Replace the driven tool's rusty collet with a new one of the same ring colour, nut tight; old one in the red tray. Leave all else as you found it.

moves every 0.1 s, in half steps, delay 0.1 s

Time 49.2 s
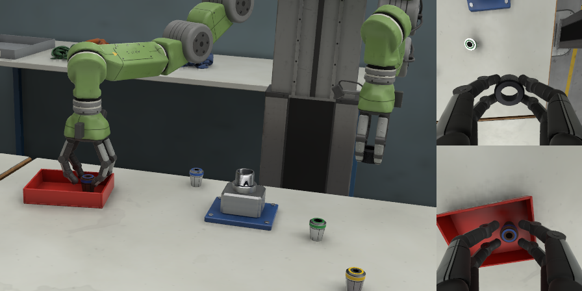C517 R435622584500600500598500480032t518476646i518523646m482523646r482477646e485553643 L584594563500600500531500595029t519523646i518477646m482476646r482524646e606553634

Li502523491m502525490r502475490
Li502523491m502525490r502474490
Rm500500501 Li502523491m502525490r502475490
R503486501 Li502523491m502525490r502475490
R503468501 Li502523491m502525490r502475490
R508454503 Li502523491m502525490r502474490
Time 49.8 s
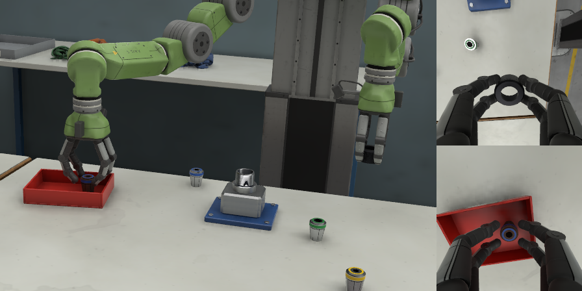C517 R435620584500600500598500480030t518477647i518523646m482524647r482477646e485552643 L584594563500600500531500595029t519523646i518477646m482476646r482524646e606553634

R521452509 Li502523491m502525490r502474490
R546460519 Li502523491m502525490r502474490
R573476530 Li502523491m502525491r502474490
R596490538 Li502523491m502525491r502475490
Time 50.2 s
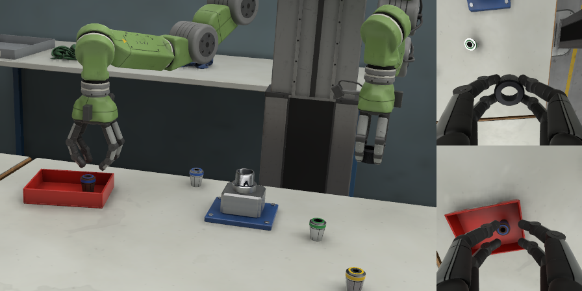C517 R441612587500600500598500480030t518477647i518523646m482523647r482477646e488553646 L583594563501600500531500595029t519523646i518477646m482476646r482524646e606553634

R604496542 Li502523491m502525490r502475490
R606500543 Li502523491m502525490r502475490
R606502541 Li502523491m502525490r502475490
R606502541 Li502523491m502525490r502474490
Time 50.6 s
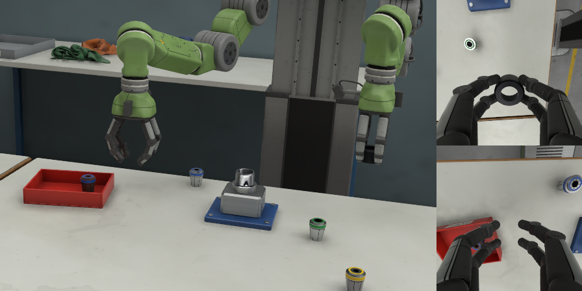C517 R461611595499600499598501480030t518477647i518523646m482523647r482477646e502560657 L584594563500600500531500595029t519523646i518477646m482476646r482524646e606553634

R606500541 Li502523491m502525490r502474490
R606502541 Li502523491m502525490r502474490
R601502541 Li502523491m502525490r502474490
R586500536 Li502523491m502525490r502474490
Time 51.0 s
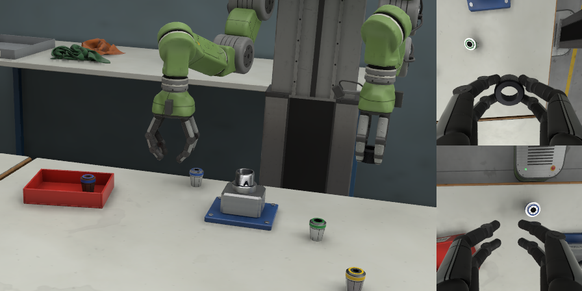C517 R482612603499600500598501480030t518477647i518523646m482523647r482477646e513563671 L584594563500600500531500595029t519523646i518477646m482476646r482524646e606553633

R566500526 Li503523491m503525490r502475490
R541502517 Li503523491m503525490r503475490
R518502508 Li503523491m503525490r503474490
R506500504 Li503523491m503525490r503474490
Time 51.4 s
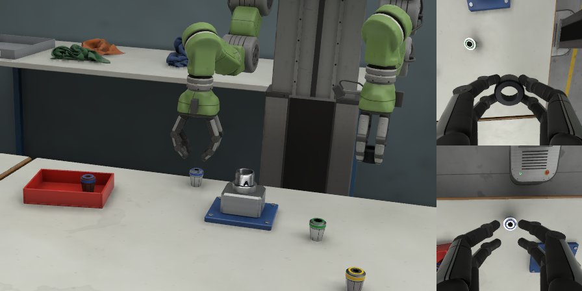C517 R494612608500600500598500480030t518477647i518523646m482523647r482477646e518564679 L584594563500600500531500595029t519523646i518477646m482476646r482524646e606553633

Li503523491m503525490r503474490
Li503523491m503525490r503474490
Li503523491m503525490r503474490
Li503523491m503525490r503474490
R501508502 Li503523491m503525490r503474490
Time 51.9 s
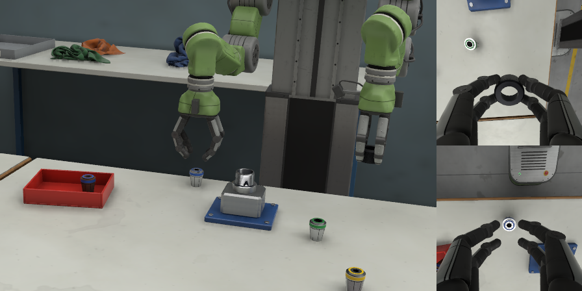C517 R494612608500600500598500480030t518477647i518523646m482523647r482477646e518564680 L584594563500600500531500595029t519523646i518477646m482476646r482524646e606553633

R500524500 Li503523491m503525490r503474490
R500538500 Li503523491m503525490r503474490
R500546500 Li503523491m503525490r503474490
R501540502 Li503523492m503525491r503474490
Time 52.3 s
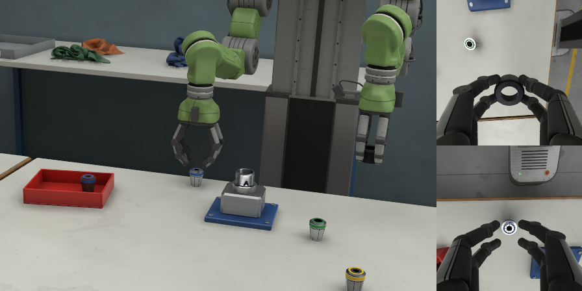C517 R494617607500600500598500480030t518477647i518523646m482523647r482477646e518566680 L584594563500600500531500595029t519523646i518477646m482476646r482524646e606553633

R501528502 Li503523492m503525491r503474490
R501516502 Li503523491m503525490r503475490
Li503523491m503525491r503475490
Li503523491m503524491r503475490
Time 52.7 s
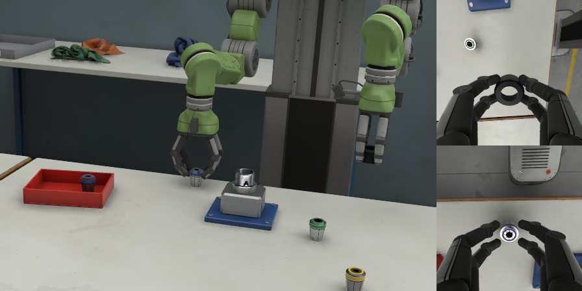C517 R494623607500600500598500480030t518477647i518523646m482523647r482477646e518567680 L584594563500600500531500595030t519523646i518477646m482476646r482524646e606553633

Li503523491m503524491r503475490
Rt500506500i500496501m500494500r500504501 Li503523491m503524491r503475490
Li503523491m503524491r503475490
Rt500506499i500495500m500494499r500504500 Li503523491m503524491r503475490
Rt500506500i500494500m500494500r500506500 Li503523491m503524491r503475490
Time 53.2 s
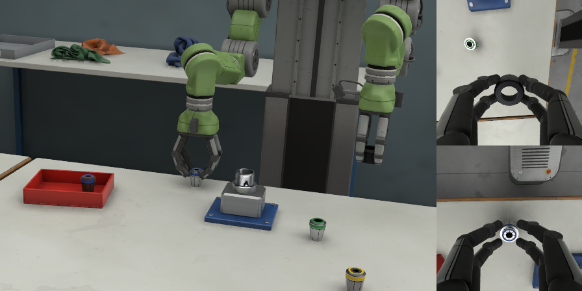C517 R494623607500600500598500480022t518482647i518520647m482519647r482480647e518567680 L584594563500600500531500595030t519523646i518477646m482476646r482524646e606553633

Rt500505500i500494500m500494500r500506500 Li503523491m503524491r503475490
Rt500505500i500494500m500495500r500505500 Li503523491m503525491r503475490
Rt500499500i500499500m500499500r500506500 Li503523491m503524491r503475490
Rr500506499 Li503523491m503524491r503475490
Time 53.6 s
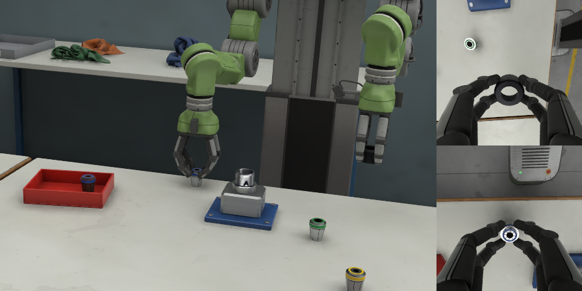C517 R494623607500600500598500480013t518487647i518515647m482514647r482486647e518567680 L584594563500600500531500595030t519523646i518477646m482476646r482524646e606553633

Ri500500499r500506500 Li503523491m503524491r503475490
Rt500506498i500492497m500492497r500505497 Li503523491m503524491r503475490
Rt500510496i500486495m500487495r500510495 Li503523491m503524491r503475490
Rt500510497i500485495m500486495r500510495 Li503523491m503524491r503475490
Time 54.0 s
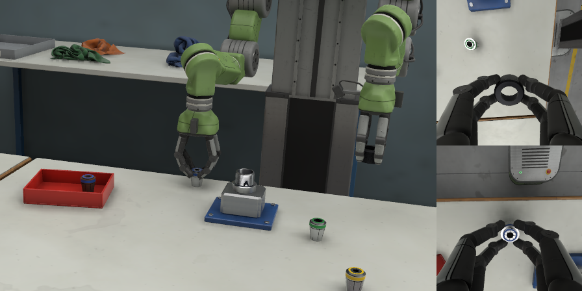C517 R494623607500600500598500480012t518487647i518515647m482513647r482489646e518567680 L584594563500600500531500595030t519523646i518477646m482476646r482524646e606553633

Rt500508497m500488495 Li503523491m503524491r503475490
Li503523491m503524491r503475490
Rt499508497m500489495r500511495 Li503523491m503524491r503475490
Ri500487495 Li503523491m503524491r503475490
Rm500488495 Li503523491m503524491r503475490
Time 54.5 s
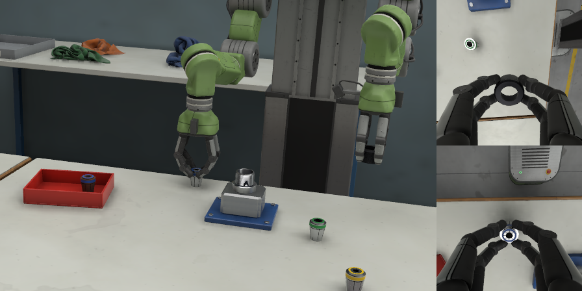C517 R494623607500600500598500480008t519489646i518512646m482511646r482489646e518567680 L584594563500600500531500595030t519523646i518477646m482476646r482524646e606553633

R501486502t499508496i500486494r500512495 Li503523491m503524491r503475490
R501464502t499509496 Li503523491m503524491r503475490
R505438496m500487495 Li503523491m503524491r503475490
R511416485i500485493m500486494r500514494 Li503523491m503524491r503475490
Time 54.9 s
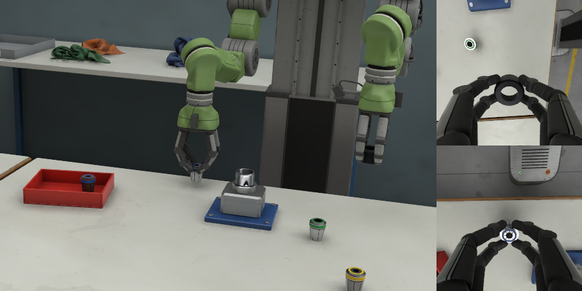C517 R494618607500600500598500480008t519489646i518512646m482511646r482489646e518567680 L584594563500600500531500595030t519523646i518477646m482476646r482524646e606553633

R523412465t499510495i500484492m500485493r500515493 Li503523491m503524491r503475490
R536424443 Lt498484494i503523491m503524491r503475490
R548438428i500484493 Li503523491m503524491r503475490
R551448421 Li503523491m503525491r503475490
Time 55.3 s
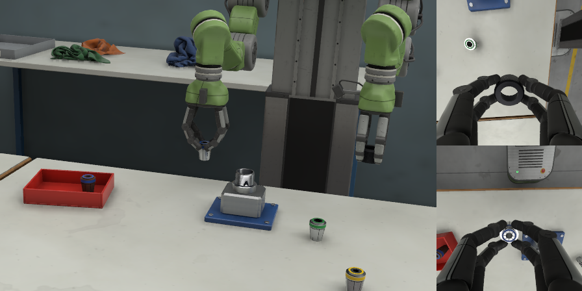C517 R500603599500600500598500480007t519489646i518512646m482510646r482489646e517562673 L584594563500600500531500595030t519523646i518477646m482476646r482524646e606553633

R554458417 Li503523491m503525490r503475490
R555470415 Li503523491m503525490r503475490
R557480414 Li503523491m503525490r503475490
R556492417e513480420 Li503523491m503525490r503475490
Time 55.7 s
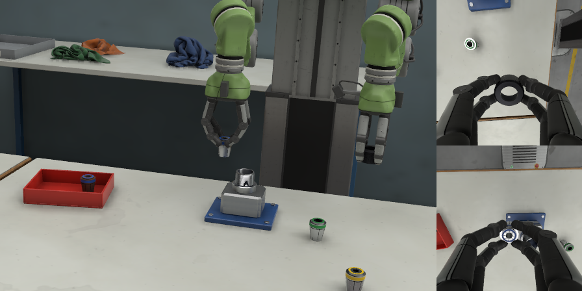C517 R511595581500600501598500480007t519489646i518512646m482510646r482489646e517556656 L584594563500600500531500595030t518523646i518477646m482476646r482524646e606553633

R548498428 Li503523491m503525490r503475490
R535500446 Li503523491m503525490r503475490
R520498469 Li503523491m503525490r503475490
Li503523491m503525490r503475490
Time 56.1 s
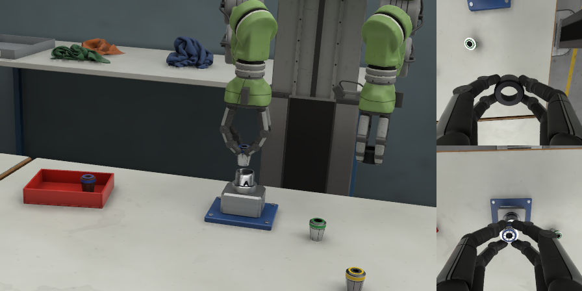C517 R520595567500600501598500480007t519489646i518512646m482510646r482489646e519553642 L584594563500600500531500595030t518523646i518477646m482476646r482524646e606553634

R501498502 Li503523491m503525490r503475490
Li503523491m503525490r503475490
Li503523491m503525490r503475490
Li503523491m503525490r503475490
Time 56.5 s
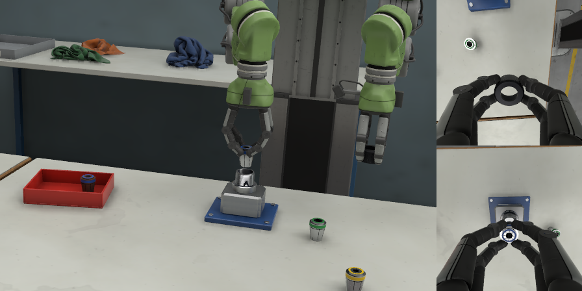C517 R520595566500600500598500480007t519489646i518512646m482510646r482489646e520553641 L584594563500600500531500595030t518523646i518477646m482476646r482524646e606553634

Li503523491m503525490r503475490
R498500501 Li503523491m503525490r503475490
Li503523491m503525490r503475490
Li503523491m503525490r503475490
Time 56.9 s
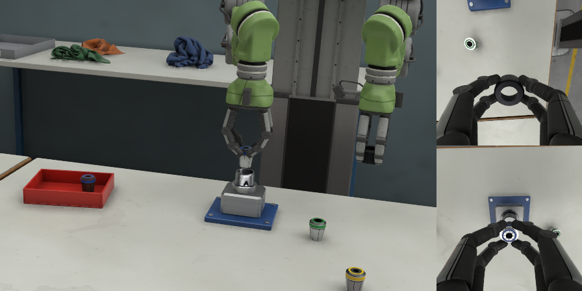C517 R520595566500600500598500480007t519489646i518512646m482510646r482489646e519553641 L584594563500600500531500595030t518523646i518477646m482476646r482524646e606553634

R500498504 Li503523491m503525490r503475490
Li503523491m503525490r503475490
R501500502 Li503523491m503525490r503475490
R501514502 Li503523491m503525490r503475490
R501528502 Li503523491m503525490r503475490
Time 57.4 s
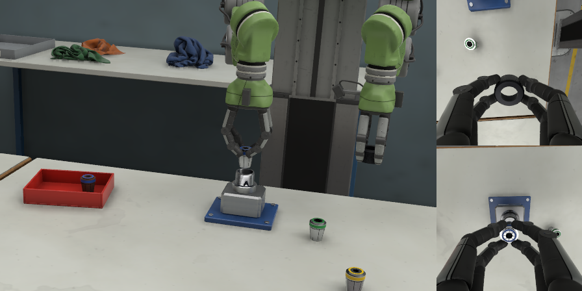C517 R520595566500600500598500480007t519489646i518512646m482510646r482489646e519553641 L584594563500600500531500595030t518523646i518477646m482476646r482524646e606553634

R500534504 Li503523491m503525490r503475490
R499530503 Li503523491m503525490r503475490
R501526502 Li503523491m503525490r503475490
R501520502 Li503523491m503525490r503475490
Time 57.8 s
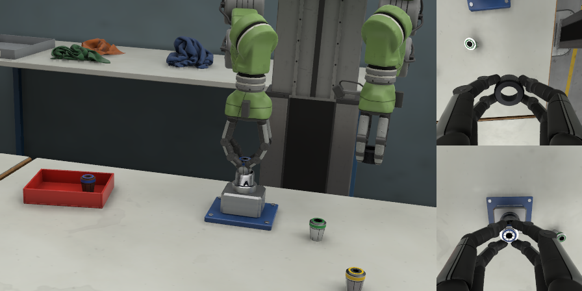C517 R520602566500600500598500480007t519489646i518512646m482510646r482489646e519556642 L584594563500600500531500595030t518523646i518477646m482476646r482524646e606553634

Li503523491m503525490r503475490
R500502504 Li503523491m503525490r503475490
Li503523491m503525490r503475490
Li503523491m503525490r503475490
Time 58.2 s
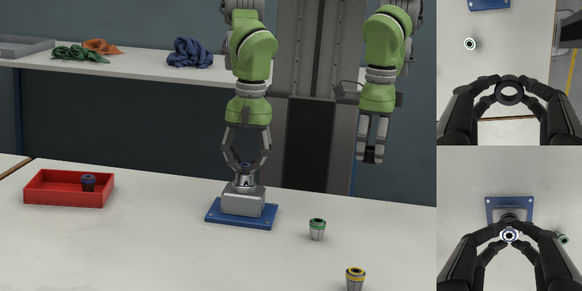C517 R520604566500600500598500480007t519489646i518512646m482510646r482490646e519557642 L584594563500600500531500595030t518523646i518477646m482476646r482524646e606553634

R499498503 Li503523491m503525490r503475490
Li503523491m503525490r502475490
Li502523491m502525490r502475490
Li502523491m502525490r502475490
Li502523491m502525490r502475490
Li502523491m502525490r502475490
Li502523491m502525490r502475490
Li502523491m502525490r502475490
Rt499509496i500486494m500486494 Li502523491m502525490r502475490
R499500503t500504498i500493497m500493497r500507497 Li502523491m502525490r502475490
R499502503t500499500i500500501m500500501r500500501 Li502523491m502525490r502475490
Ri500501500m500501500r500499500 Li502523491m502525490r502475490
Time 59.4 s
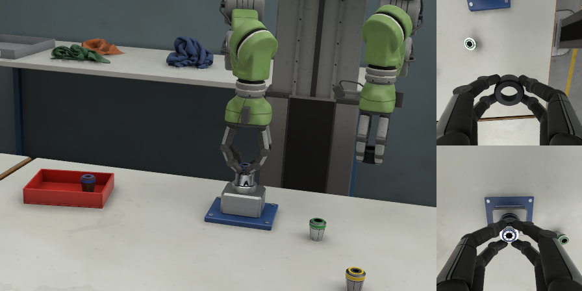C517 R520604566500600500598500480008t519489646i518512646m482511646r482489646e519557642 L584594563500600500531500595030t518523646i518477646m482476646r482524646e606553634

R499504503t500499500i500501500m500501500r500498500 Li502523491m502525490r502475490
Rt500498499i500502499m500502499r500498499 Li502523491m502525490r502475490
Rt500497500i500503500m500503500r500496500 Lt499484493i502523491m502525490r502475490
Rt499490500i500510500m500511500r500489500 Li502523491m502525490r502475490
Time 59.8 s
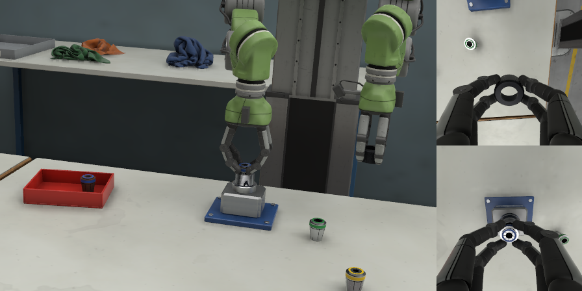C517 R520604566500600500598500480012t520486646i518514645m482512645r482487646e519557642 L584594563500600500531500595030t518523646i518477646m482476646r482524646e606553634

Rt499490501i500512501m500513501r500488500 Li502523491m502525490r502475490
Rt499494501i500513502m500514502r500493501 Lt499483493i502525490m502527489r502473489
Ri500508502m500506501 Lt499481493i502527489m502529488r502471488
Ri500500501m500500501 Li502528488m502530487r502470487
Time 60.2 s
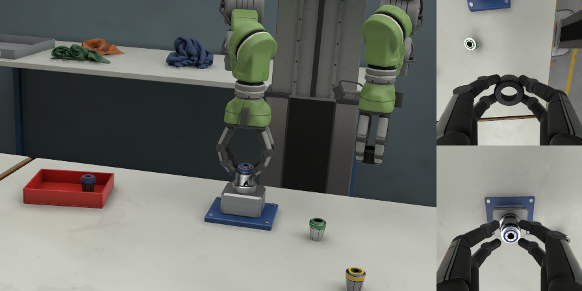C517 R520605566500600500598500480033t518477647i518525647m482525647r482476646e519557642 L584594563500600500531500595029t518523645i518477646m482476646r482524646e606553634

Ri500497500m500497500 Li502528488m502530487r502470487
Li502527489m502529488r502471488
Li502527489m502529488r502471488
R499496503 Li502527489m502529488r502471488
R499494503 Li502527489m502529488r502471488
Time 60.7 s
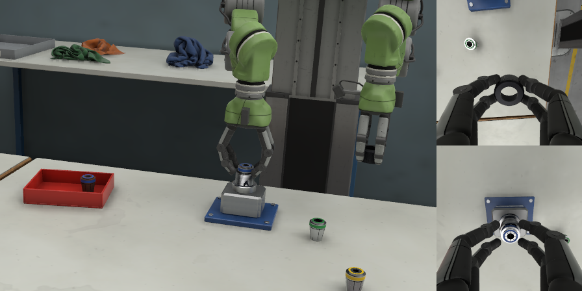C517 R520605566500600500598500480031t518477647i518524647m482523647r482477647e519557642 L584594563500600500531500595029t518522645i518477646m482476646r482524646e606553634

R501484502 Li502527489m502529488r502471488
R501470502 Li502527489m502529488r502471488
R498458505 Li502527489m502529488r502471488
R492452507 Li502527489m502529488r502471488
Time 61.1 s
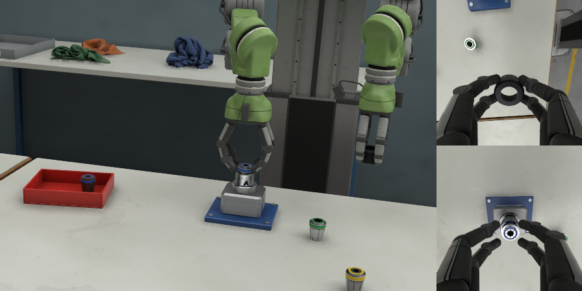C517 R520602566500600500598500480031t518477647i518524647m482523647r482477647e519556642 L584594563500600500531500595029t518522645i518477646m482476646r482524646e606553634

R475458518 L486498503i502527489m502529488r502471488
R454472530 L464500505i502526489m502529488r502471488
R431488543 L436500505i502526489m502529488r502471488
R416496554 L413500507i502526489m502529488r502471488
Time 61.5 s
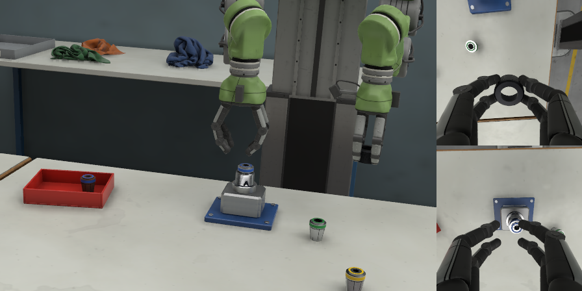C517 R515594569500600500598500480031t518477647i518524647m482523647r482477647e518553644 L581594563500600500531500595029t518522645i518477646m482476646r482524646e605553633

R406498557 L398500507i502526489m502529488r502472488
R405498560 L394502508i502526489m502529488r502471488
R407500559 L396502507i502526489m502529488r502471488
R409500558 L396502507i502527489m502529488r502471488
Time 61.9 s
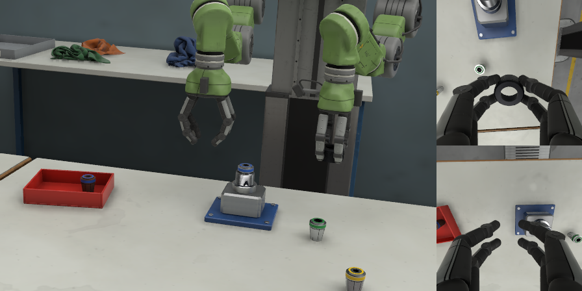C517 R497593580501600499598499480031t518477647i518524647m482523647r482477647e512554652 L561595564501600500531499595029t518522645i518477646m482476646r482524646e597553629

R409500558 L396500507i502527489m502529488r502471488
R408498556 L396502507i502527489m502529488r502471488
R410498556 L398502507i502526489m502529488r502471488
R414500554 L402500507i502526489m502529488r502471488
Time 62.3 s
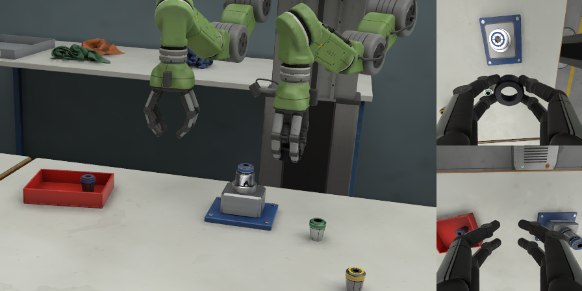C517 R477593591501600499598499480031t518477647i518524647m482523647r482477647e508554659 L539596565501600501531499595029t518522645i518477646m482476646r482524646e585551624

R428500547 L419500505i502526489m502529488r502472488
R447498535 L442498505i502526489m502529488r502472488
R472498521 L469498503i502526489m502529488r502471488
R491496510 L490498502i502527489m502529488r502471488
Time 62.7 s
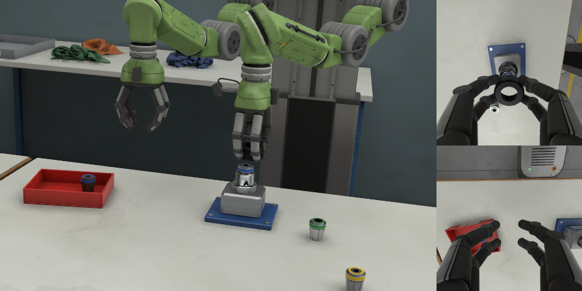C517 R461594601501600500598499480031t518477647i518524647m482523647r482477647e504553662 L522596566501600500531499595029t518522645i518477646m482476646r482524646e575546621

Li502527489m502529488r502471488
Li502527489m502529488r502471488
Li502527489m502529488r502471488
Li502527489m502529488r502471488
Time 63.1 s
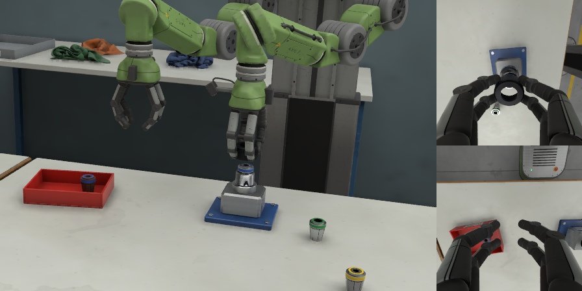C517 R460594602500600500598500480031t518477647i518524647m482523647r482477647e504553662 L520596566501600500531500595029t518522645i518477646m482476646r482524646e574546620

Li502526489m502529488r502472488
Li502526489m502529488r502472488
Li502526489m502529488r502472488
R507496502 L507496502i502527489m502529488r502471488
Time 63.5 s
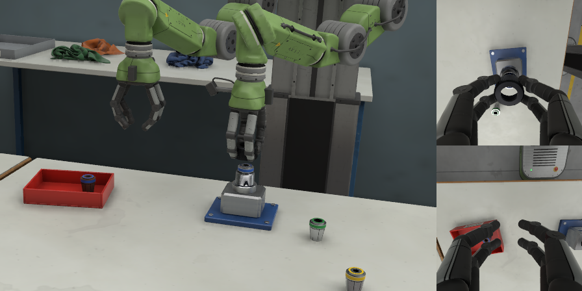C517 R460594602500600500598500480031t518477647i518524647m482523647r482477647e504553662 L520596566501600500531500595029t518522645i518477646m482476646r482524646e574546620

Li502527489m502529488r502471488
Li502527489m502529488r502471488
Li502527489m502529488r502471488
Li502527489m502529488r502471488
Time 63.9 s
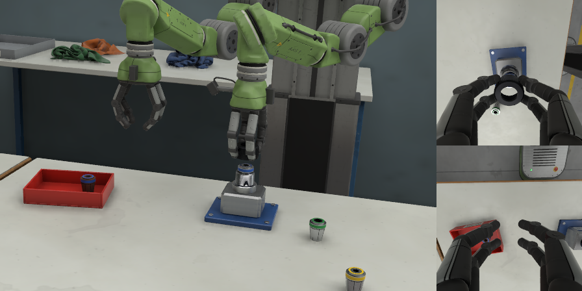C517 R460593602500600500598500480031t518477647i518524647m482523647r482477647e504553662 L520596566500600500531500595029t518522645i518477646m482476646r482524646e574546621

L503502501i502527489m502529488r502472488
L503516503t499482493i502527489m502529488r502472488
L503530503i502526489m502529488r502472488
L503536503i502527489m502529488r502471488
L503532501i502527489m501529488r501471488
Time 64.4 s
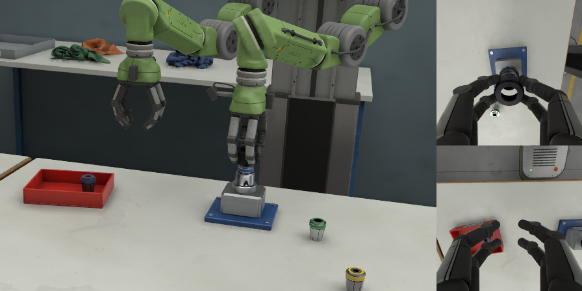C517 R460593602500600500598500480031t518477647i518524647m482523647r482477647e504553662 L520600566501600500531500595029t519522645i518477646m482476646r482524646e574547621

L503524501i501527489m501529488r501471488
L503518501i501527489m501529488r501471488
Li501527489m501529488r501471488
Li501527489m501529488r501471488
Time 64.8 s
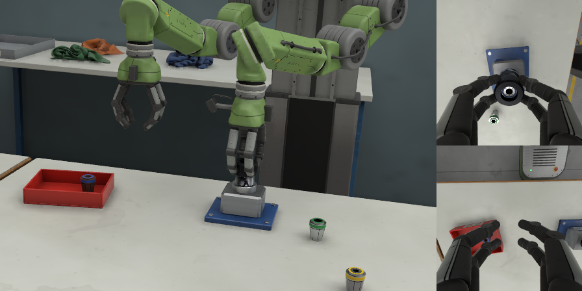C517 R460593602500600500598500480031t518477647i518524647m482523647r482477647e504553662 L520606566501600500531500595029t519523645i518477646m482476646r482524646e575548621

Lt499481493i501527489m501529488r501471488
Li501527489m501529488r501471488
L503502501500512500500i501527489m501529488r501471488
L503502501500556500500i501527489m501529488r501471488
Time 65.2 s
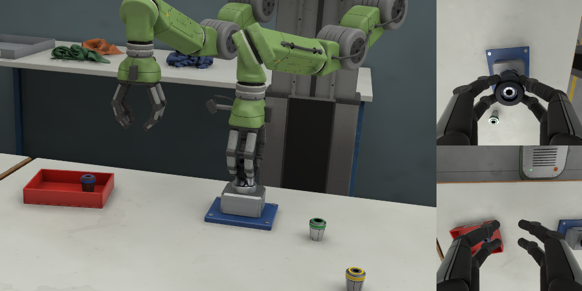C517 R460593602500600500598500480031t518477647i518524647m482523647r482477647e504553662 L520606566500600500532500595029t519523645i518478646m482476646r482524646e575548621

L503502503500600500500i501526489m501529488r501471488
L503502503500622500500i501526489m501529488r501471488
L503502503500626500500i501527489m501529488r501471488
L505502502500628500500i501526489m501529488r501471488
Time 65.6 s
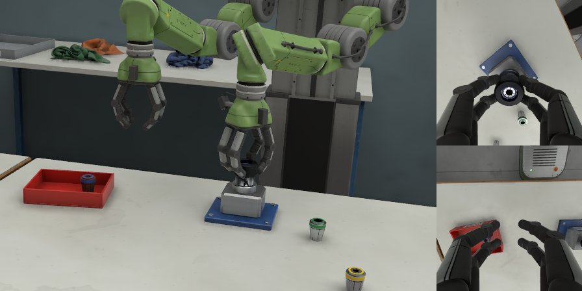C517 R460593602500600500598500480031t518477647i518524647m482523647r482477647e504553662 L520606566500600500584500554029t519523645i518477646m482476646r482524646e575548621

L504502500500630500500i501526489m501529488r501471488
L504502500500630500500t499482493i501526489m501529488r501471488
L504502500500628500500i501526489m501528488r501471488
L504502500499628498500i501526489m501529488r501471488
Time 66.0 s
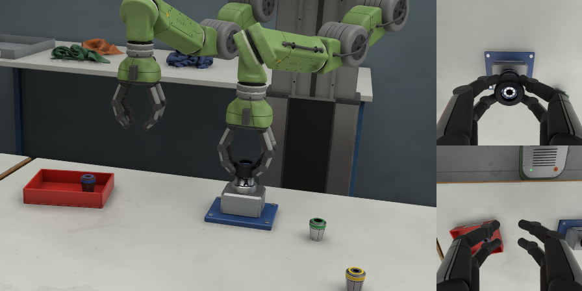C517 R460593602500600500598500480031t518477647i518524647m482523647r482477647e504553662 L521606566500600500594500467029t519522645i518477646m482476646r482524646e575547621

L504500500499628498500i501526489m501529488r501471488
L503500501500628500500i501527489m501529488r501471488
L503500501500628500500i501527489m501529488r501471488
L503500501500628500500i501527489m501529488r501471488
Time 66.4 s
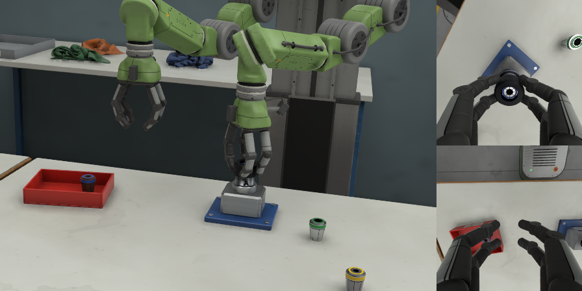C517 R460593602500600500598500480031t518477647i518524647m482523647r482477647e504553662 L521606566500600500533500406029t519522645i518477646m482476646r482524646e575545621

L503500501500628500500i501527489m501529488r501471488
L503500501500626500500i502526489m501529488r501471488
L503498501500626500500i502526489m502529488r502471488
L503498501500626500500i502526489m502529488r502471488
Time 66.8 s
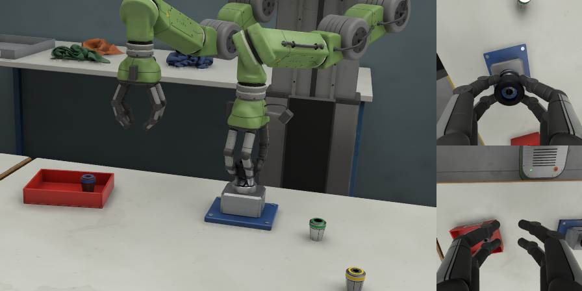C517 R460593602500600500598500480031t518477647i518524647m482523647r482477647e504553662 L521606566501600500446500416029t519522645i518477646m482476646r482524646e575542621

L503498501501628502500i502526489m502529488r502471488
L503498501501628502500i502526489m502529488r502471488
L503498501500628500500i502526489m502529488r502471488
L503498501500626500500i502526489m502529488r502471488
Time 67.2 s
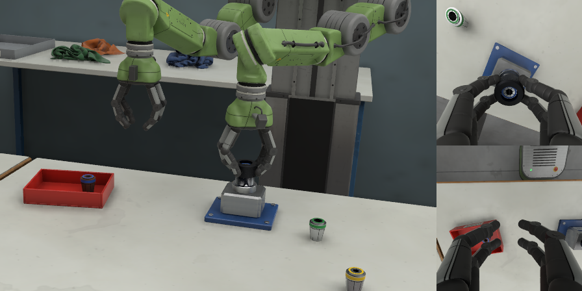C517 R460593602500600500598500480031t518477647i518524647m482523647r482477647e504553662 L521606566500600501401500490029t519523645i518477646m482476646r482524646e575540621

L503496501500626500500i502526489m502529488r502471488
L503496501501626502500i502526489m502529488r502471488
L503498501501628502500t499487496i501519494m501521493r501479493
L503498501501626502500t500496499i500506499m500506499r500494499
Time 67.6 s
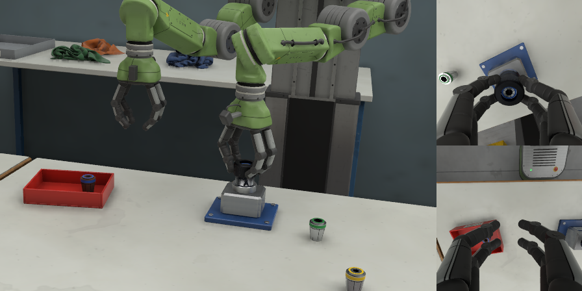C517 R460593602500600500598500480031t518477647i518524647m482523647r482477647e504553662 L520606566500600500430500571029t519523645i518477646m482476646r482524646e575537621

Re499502498 L503496501500616500500t500501500i500499500m500499500r500501500e496470495
L503498503500572500500t500501500i500499500m500499500
L503498503500528500500t500501500i500499500m500498500r500501500
Lt500502500i500499500m500498500r500501500
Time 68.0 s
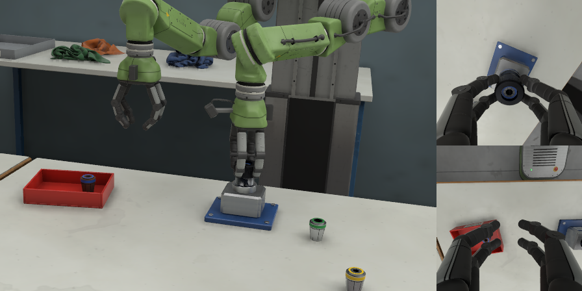C517 R460593602500600500598500480031t518477647i518524647m482523647r482477647e504553662 L520606566501600500488500599034t519525646i518475646m482474646r482527646e574533621

L503498501t500504500i500497500m500496500r500503500
Li500496499
hold
L503498503500488500500t499501500i500497500
